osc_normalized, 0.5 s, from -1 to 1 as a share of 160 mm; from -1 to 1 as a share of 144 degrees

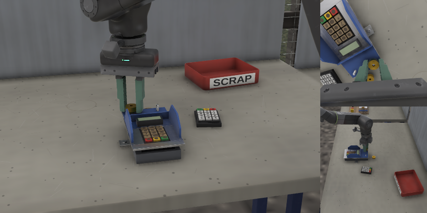R 626 74 53, 0 0 -100, 77 64 0, 25. Base. Camera -78 519 390, 74 -55 -38, -60 -80 -1

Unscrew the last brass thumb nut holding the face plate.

[0.000, -0.001, 0.000, 0.003, 0.000, 0.416, 1.00, 0.000, 0.000, 0.000]
